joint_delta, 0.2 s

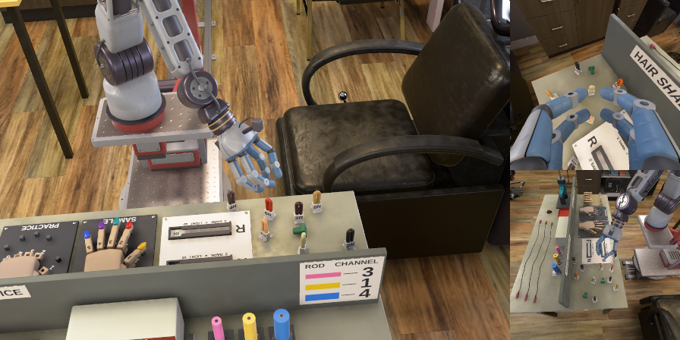R joints -32 16 126 -84 -14 148, 741 356 197, 40 54 -74, 86 -49 11, 18, tips 18 -18 146, 18 15 145, -18 15 145, -18 -15 145. Torso joints 405. Camera 1620 322 1077, -72 1 -69, 6 100 -5

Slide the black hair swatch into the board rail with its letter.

R502564444458430499505t500498501i500504501m500504501r500496501
